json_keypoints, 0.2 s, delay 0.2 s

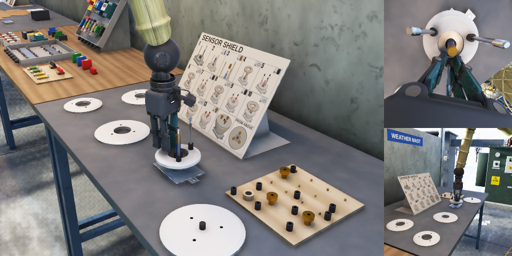R 621 -300 79, 0 0 -100, -100 9 0, 17. Camera -137 -812 555, 78 44 -43, 49 -87 0
{"arm": {"points": [621.2, -299.8, 199.0, 639.7, -301.2, 79.0, 603.0, -297.8, 79.0]}}

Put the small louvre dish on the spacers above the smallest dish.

{"arm": {"points": [621.2, -299.7, 239.3, 639.7, -301.2, 119.3, 603.1, -297.8, 119.3]}}
